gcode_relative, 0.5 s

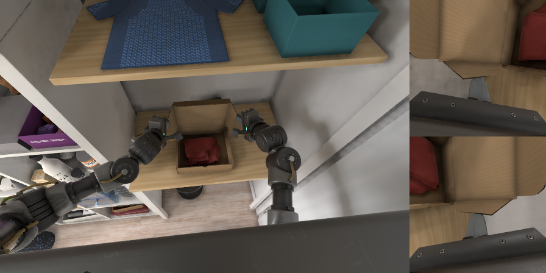R 605 -188 201, 82 27 -50, 48 16 86, 0. L 609 95 200, 83 -24 -50, -48 13 -87, 0. Base. Head -6 57. Camera 141 -8 824, 53 -5 -85, -10 -99 0

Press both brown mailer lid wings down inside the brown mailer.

T1 G91 G1 X-6.8 Y15.8 Z-2.5 A-0.1 B0.1 C1.6 S1.6
T2 G91 G1 X-7.0 Y-14.5 Z-2.0 A0.1 B0.3 C-5.5 S0.0
